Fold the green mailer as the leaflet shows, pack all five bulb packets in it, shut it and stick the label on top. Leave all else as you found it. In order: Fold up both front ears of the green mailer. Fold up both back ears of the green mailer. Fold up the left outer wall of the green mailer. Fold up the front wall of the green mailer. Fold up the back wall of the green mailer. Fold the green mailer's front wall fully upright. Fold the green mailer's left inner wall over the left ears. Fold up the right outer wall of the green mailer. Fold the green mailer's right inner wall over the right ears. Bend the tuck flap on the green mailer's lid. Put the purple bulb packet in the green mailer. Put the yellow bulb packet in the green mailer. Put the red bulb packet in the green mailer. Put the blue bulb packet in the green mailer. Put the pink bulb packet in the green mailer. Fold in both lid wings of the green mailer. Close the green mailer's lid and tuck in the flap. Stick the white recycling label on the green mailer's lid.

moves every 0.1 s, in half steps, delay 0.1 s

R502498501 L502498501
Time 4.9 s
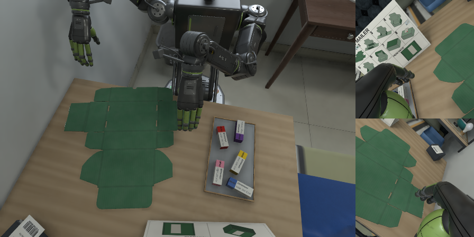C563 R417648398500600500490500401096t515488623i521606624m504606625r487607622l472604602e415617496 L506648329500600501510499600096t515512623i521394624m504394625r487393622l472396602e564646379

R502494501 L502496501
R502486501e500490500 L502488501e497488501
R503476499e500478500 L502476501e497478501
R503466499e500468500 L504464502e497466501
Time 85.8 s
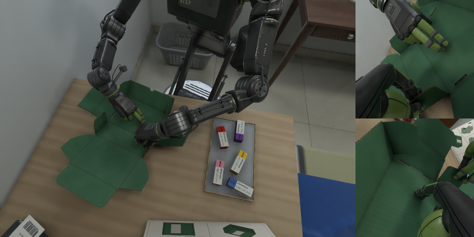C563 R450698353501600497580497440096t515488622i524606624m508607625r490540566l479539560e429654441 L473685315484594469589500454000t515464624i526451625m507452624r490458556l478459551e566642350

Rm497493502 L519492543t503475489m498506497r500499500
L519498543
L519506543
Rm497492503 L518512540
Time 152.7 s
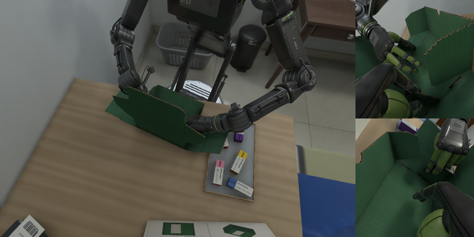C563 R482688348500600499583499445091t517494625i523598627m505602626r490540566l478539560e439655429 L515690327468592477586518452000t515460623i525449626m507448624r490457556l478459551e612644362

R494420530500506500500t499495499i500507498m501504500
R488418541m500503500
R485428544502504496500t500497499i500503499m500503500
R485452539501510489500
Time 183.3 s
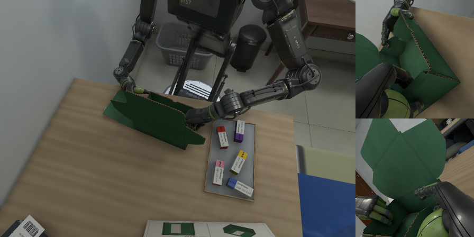C563 R472683360592512464467477408096t516490622i524606624m506606625r490540566l479539560e459676469 L518690332489595470593500464009t515461623i523436624m506437623r490455558l478458551e614642362

Rr500501500
hold
R499512502
R500492504
R500472504 Lt505461476
R503458504m493496500 Li499509497
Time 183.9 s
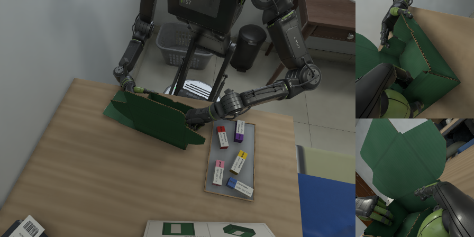C563 R472682361593512464467478408096t515491622i524606624m502605626r490540566l479539560e458676470 L518690332489595470593500464009t515461623i523436624m506437623r490455558l478458551e614642362

R503456504502498501500t500502501i500499500m498498500
R503464504497498514500t500499501m503501499 Lr500501499
R502472501495496524500i500498501m508502500 L499500502t504463477i499515495m500514495r500501499
R502478501492494530500m508502500
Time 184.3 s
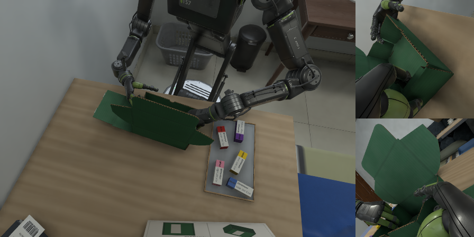C563 R472674361592516465469479407096t515492623i524605624m497601626r490541566l479539560e454675473 L518690332488595471593501464005t516456622i522436624m506438622r490456557l478458551e614642362

R502482501490494533500t500501501i500498501m507500500
R502484501489494535500
R502482501489494535500t500505502i500498501m502500500
R504482500489494535500t500511502i500496501m500497500r500500498l500500499
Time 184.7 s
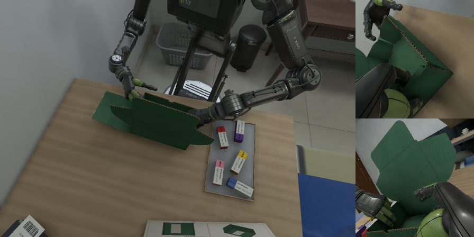C563 R472671361588535467479467408096t515491624i524603625m506602626r490541566l479539560e448672472 L518690332488595471593501465003t517456622i523436624m506438623r490456556l478458551e614642362

R504482500489494535500t500502500i500499500m500499500r500499500l500499500
R504482500490494533500t500511502i500496501m500493500r500500498l500500499
R504484502490494533500t500497499i500498500m500497500r500500501l500500501
R505484503489494535500t500507501i500497501m500496500r500500499l500501499
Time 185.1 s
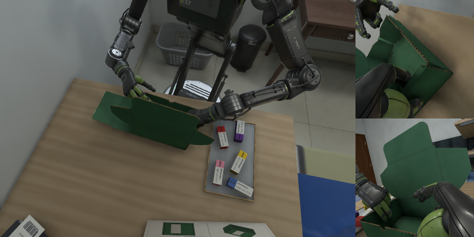C563 R473668360576556468495455411084t515500626i524599626m506598626r490540565l478539559e441669470 L518690332488595471593501465003t517456622i523436624m506438623r490456556l478458551e614642362

R506484501489494535500t500496498i500499499m500499500r500500501l500500501 Lt502464477
R505484498490494533500t500503500i500499500m500496500l501500500
R506486501490494533500t500514501i499493501m500490500r500501498l501500498
R506486501489496535500t500499500i500501500m500499500r500500501l501500500
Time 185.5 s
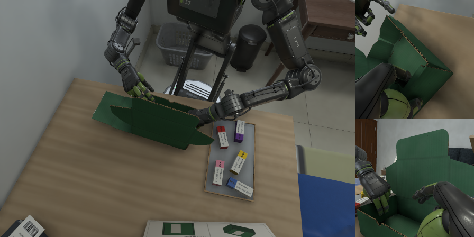C563 R473666360563570466509450414081t515500625i524597626m506596626r490540566l478539560e438667468 L518690332488595471594501465003t517456622i523436624m506438623r490456556l478458551e614642362

R507488499489494535500t500507500i500497500m500497500r500500499l500500499
R505490498489494535500t500492498i500502498m500504499r500500501l500500501
R505492498490494533500t500496499i500500499m500500499l500500501
R507492499490494533500t500495499i500499499m500501500r500500501
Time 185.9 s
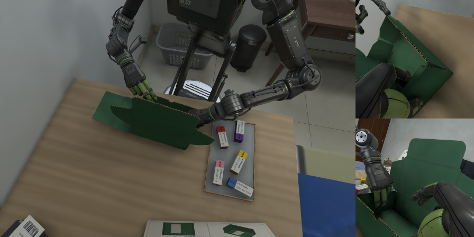C563 R474665359545581463526448419071t515507626i523594626m506591625r490540565l479539559e434665465 L518690332488595471594501465003t517456622i523436624m506438623r490456556l478458551e614642362

R508494497497498530500t500502500i501500500m500497500
R508494493505508522500t500510500i500497500m500494500r500500498l500500498
R508494488514516516500t500502500i500499500m500498500r500500499l501500500
R508496488520522510500t500497500i500498500m500502501r500500501
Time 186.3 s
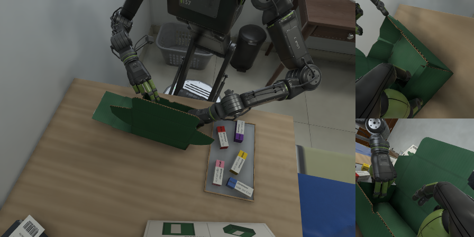C563 R475664358527588461537453420072t515505625i524594626m506590625r490540566l479539559e434664461 L518690332488595471594501465003t517455622i523436624m506438623r490456556l478458551e614642362

R507500486523526507500l500500501 Lt501465477m499514494
R508504484523526507500m500502500r500500501
R507506481523526507500
R507506481523526507500
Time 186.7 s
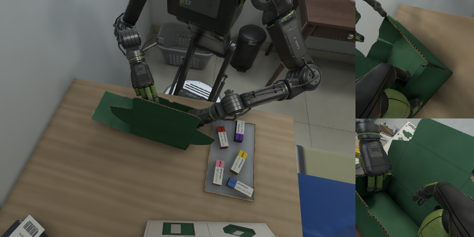C563 R476665354514596474522472407074t515502625i524592626m506591626r490540566l478539560e440665447 L518690332488595471594501465003t516455622i523436624m506438623r490456556l478458551e614642362

R507508481525528508500
R507510481525526508500e521484439
R507510481523526507500e509474442
R507510481523526507500e501468440
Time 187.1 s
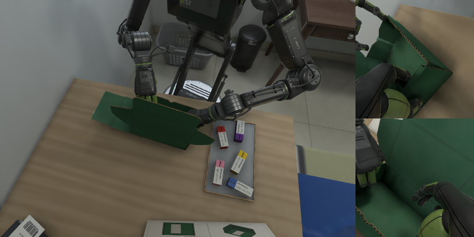C563 R477667351505599490504490401075t515502625i524592626m506592625r490540566l478539560e445662435 L518690332488595472594501465003t516455622i523436624m506438623r490456556l478458551e614642362

R505506485518520504500e501472453
R501502494508510502500e500486478
hold
hold
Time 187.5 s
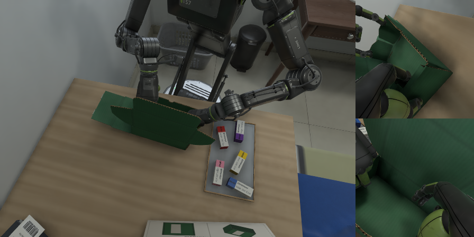C563 R478669348502600500492501400075t515502625i524592626m506592625r490540566l478539560e445658429 L518690332488595472593501465003t516455622i523436624m506438623r490456556l478458551e614642362

hold
Lt500465478
hold
R501496503 L502500501499504497500
R504492502499498502500e487488494 L505498498498510495500
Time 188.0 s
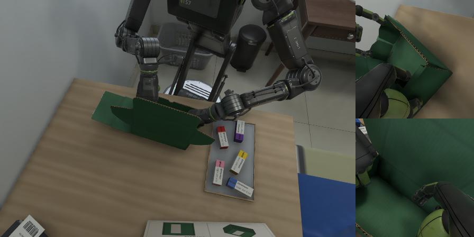C563 R478669348502600500492501400075t515502625i524592626m506592625r490540566l478539560e445659429 L518690332488595471593501464003t516455622i523436624m506438623r490456556l478458551e614642362

R504490502e482482491 L508498497499512493500
R502492501499498502500e484484492 L508498497499512493500
R503494504500496500500 L508498497496512494500
R503492504 L508498497496512494500
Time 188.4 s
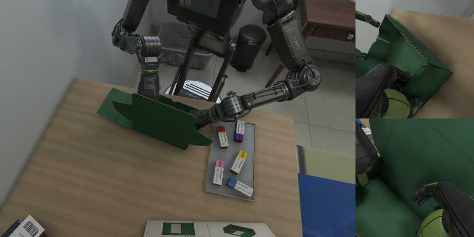C563 R479668348501600500493500400075t515502625i524592626m506592625r490540566l478539560e442656427 L519690331490595471590496456003t516455622i523436624m506438623r490456556l478458551e613641360

R504492502500498500500e494492495 L508498497497510492500
R504492502499498502500e488486492 L506498496498508495500
R502492501499498502500e486484493 L504498497499506497500
R502492501500498500500e487486494
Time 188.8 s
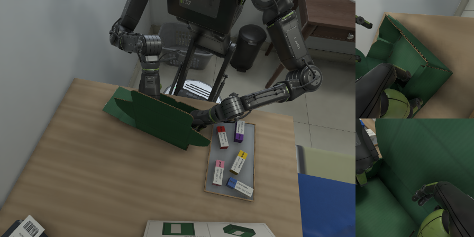C563 R479666348500600500495500400075t515502625i524592626m506592625r490540566l478539560e440654426 L521690330492595470586492450003t516455622i523436624m506438623r490456556l478458551e612640359

R501494503
hold
hold
hold
R499532502
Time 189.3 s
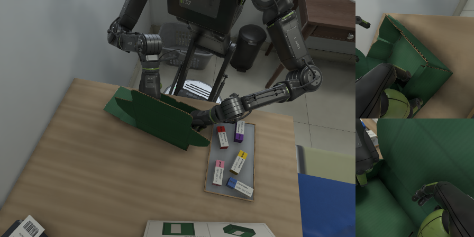C563 R480665348500600500496500400075t515502625i524592626m506592625r490540566l478539560e439652426 L521690330492595470586491449003t516455622i523436624m506438623r490456556l478458551e612640359

R501566503
R500582504
R499578502 Lt499466478
R499566502
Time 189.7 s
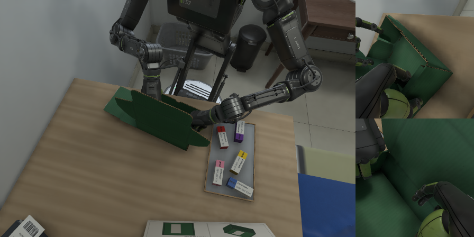C563 R480677348500600500496500400075t515502625i524592626m506592625r490540566l478539560e440657430 L521690330492595470586491449003t516455622i523436624m506438623r490456556l478458551e612640359

R500552504
R500542504
R499538502
R499536502
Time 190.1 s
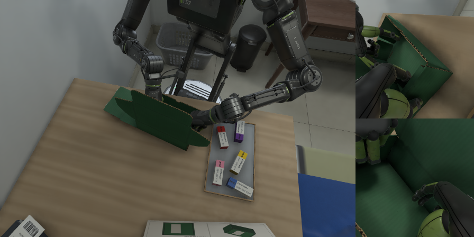C563 R480690348500600500496500400075t515502625i524592626m506592625r490540566l478539560e442661436 L521690330492595470586491449003t516455622i523436624m506438623r490456556l478458551e612640359

R499534502
R499534502
R499532502
R500522504t500502500i500499500m500498500
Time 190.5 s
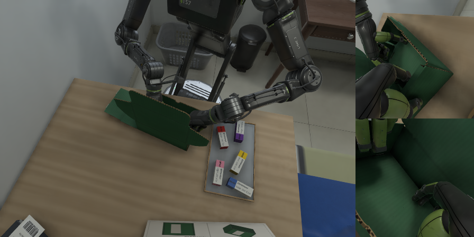C563 R480698348500600500496500400075t515502625i524592626m506592625r490540566l478539560e443662437 L521690330492595470586491449003t516456622i523436624m506439623r490456556l478458551e612640359

Rt500509500i500496500m500496500r500500497l501500498
Rt500514500i499494500m500494500
Rt500512500m500495500r500500497l501500497
Rt500509500i500498500m500497500r500500497l501500497 L499500502503498504500t498468481i499512496m499512495
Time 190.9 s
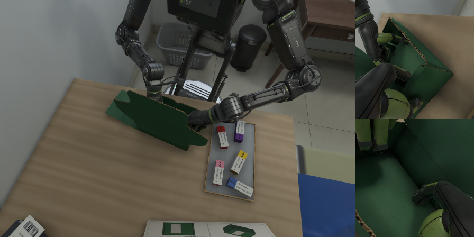C563 R480698348500600500496500400075t515501624i524590625m506591625r490540564l479539558e443662437 L521690330493595469586490449003t516456622i523436624m506439623r490456556l478458551e612640359

Rt501507500i500500501m500499500r500500497 L498500504502492514500t496475486i500508498m499509497r500501499
Rt501505501m500500501r500500497l500500498 L498502504503486526500t493482491i500504499m500504499
Rt501504501i500501500m500501501r500501498l500501499 L498504504504484529500t493486493i501500500m500502499
Rr500501500l500501500 L499510502502486523500t495488494i500497500m500500499
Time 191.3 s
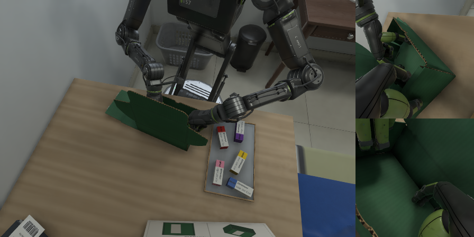C563 R480698348500600499496499400072t515502624i523589626m506589625r490540561l479539555e443663437 L521690330486594469589498454004t515458623i524438624m506439624r490456556l478458551e615640361

Rt501502500r500501501l500500501 L497520501502492514500t497489496i500496501m500499500
Ri500501500r500500502l500500502 L497528501t498490496i500496501
Rm500501500r500500502 L497532501501498498500t503489496i499500500m500502499
Rt501501500r500500502l500500502 L497536501499496493500t503489496m500502499
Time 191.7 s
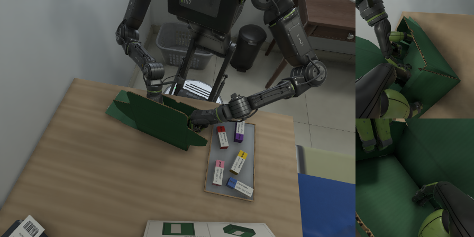C563 R480698348500600500496500400072t514503624i523590626m506590625r490541561l479540556e443662437 L520690331478592468591508459011t513461624i524434625m506436624r490456556l478458551e619641364

Ri500501500 L499538502500496491500t503489497i499501500
Rr500500501 L499540502501496489500t502490497m500501500
Rr500500501 L499542502502496487500i500499500
Rt501500501 L501542503502496487500
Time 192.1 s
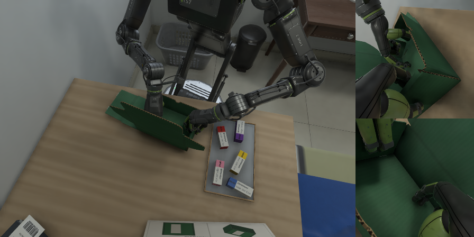C563 R480698348500600500496500400073t514503624i523591626m506591625r490541563l478540557e443663437 L520690330482592464592503462012t514463624i523434625m506437624r490456554l478458551e617641364

Rl501500501 L501542503
Rm500501501 L501542503506498492500m500500499
hold
Rr500500501 L503540504t501489497
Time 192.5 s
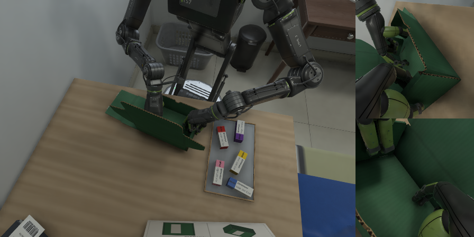C563 R480698348500600500496500400072t514503625i523591626m506591625r490541564l479540558e443662437 L519691330487591462593498464013t514463624i523434624m506436624r490457553l478458551e616642363

hold
Lm500501500
hold
L505532503506502496500t503478492i500505499m500505499r500500505l501500501
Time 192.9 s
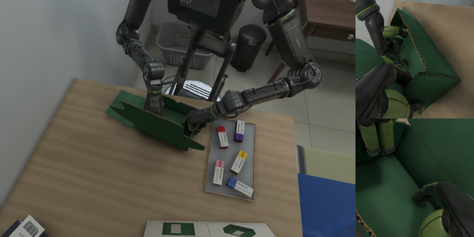C563 R480698348500600500496500400073t514503625i523591626m506590625r490541565l479540558e443662437 L519691330488592462593498464014t514464625i523434624m506436623r490457553l478458551e616642363

L505522503507502499500t505464482i499512496m499512495l501501502
L505510503508502502500t507456474i498517494m499517492r500500504l501500501
L504500502509502504500
L502496501507502504500t508457474i498513495m500516493r500500501l500499499
